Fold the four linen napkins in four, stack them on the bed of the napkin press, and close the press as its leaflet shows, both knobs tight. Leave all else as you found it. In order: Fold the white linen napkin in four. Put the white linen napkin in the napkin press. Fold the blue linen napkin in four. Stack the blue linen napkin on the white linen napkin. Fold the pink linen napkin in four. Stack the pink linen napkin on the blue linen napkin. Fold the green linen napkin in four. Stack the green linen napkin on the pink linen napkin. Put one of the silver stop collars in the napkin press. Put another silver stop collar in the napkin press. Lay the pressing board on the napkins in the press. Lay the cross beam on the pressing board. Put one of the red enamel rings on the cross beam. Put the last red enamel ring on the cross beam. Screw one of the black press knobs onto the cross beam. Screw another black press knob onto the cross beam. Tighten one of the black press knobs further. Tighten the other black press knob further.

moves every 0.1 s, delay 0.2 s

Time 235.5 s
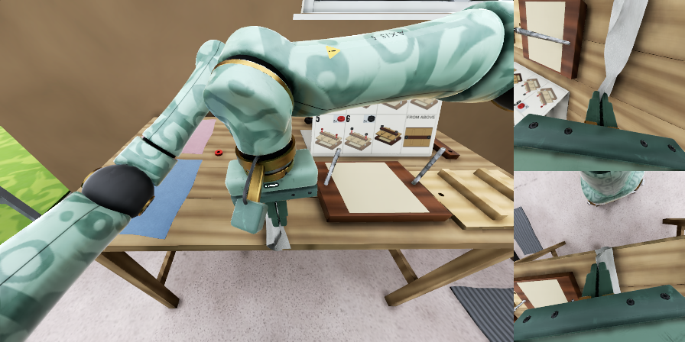C541 R506566293522598500402522499002e566505297 L504566349549587500413549499002e440553297 E497541

R484514500501500492500 L483514499500500495500
R483514500500500493500 L483514499500501495500
R483513499500500493500 L484513500500500495500
R483513499501500492500 L483513499500500495500
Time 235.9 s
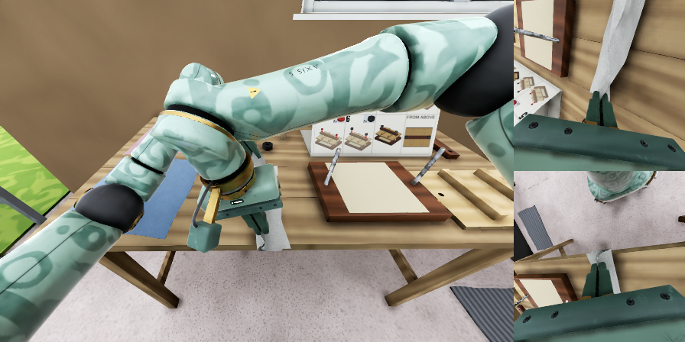C541 R499572293533595500406533499002e554506298 L498572349554584501416554499002e435560295 E497541

R483513499501500492500 L482513499500500496500
R482513499500500493500 L483513499500500496500
R483512500500500493500 L483512499500500495500
R483512500500500493500 L482512499500500495500
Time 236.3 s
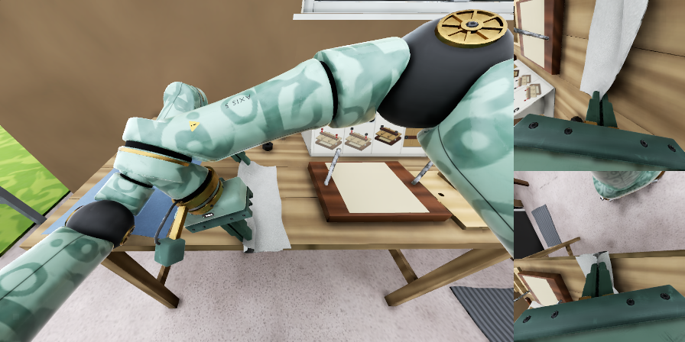C541 R490579292545589500411545499002e535509295 L489579349561579501421561499002e427569291 E497541

R482511499501500493500 L482511499500500496500e492514491
R485509499501499494500 L486509499500500497500
R506496500500500502500 L500499500500500500500
hold
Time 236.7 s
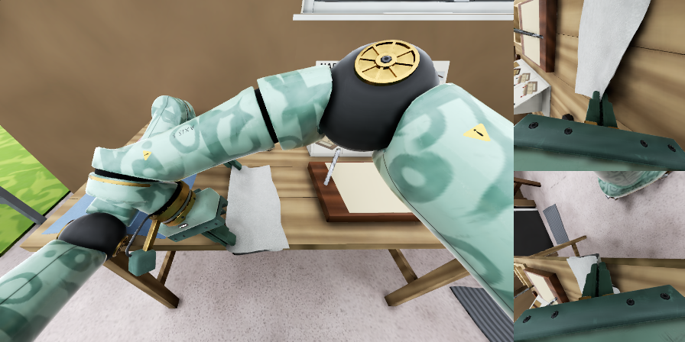C541 R483584292555584501416555499002e521513291 L485582349564577501423564499002e424573289 E497541

hold
hold
R499499499500500500500
L500499500
